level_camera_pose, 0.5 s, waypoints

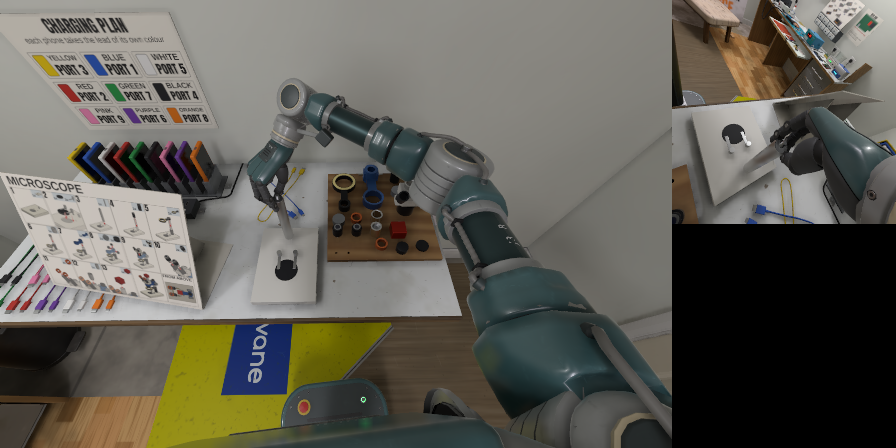R -145 455 392, -1 99 -10, -76 -8 -65, 0, tips 7 41 122, 32 57 127, 7 50 125, -10 43 56, -22 42 51. Base. Head -6 55. Camera 640, 0 81 58, 100 0 0
R464614348499599490424492435000t500500500i500500500m500500500r500500500l500500500 B500500500 E500500

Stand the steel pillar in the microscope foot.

R464615348499600492424493435000t513531484i487478491m498484490
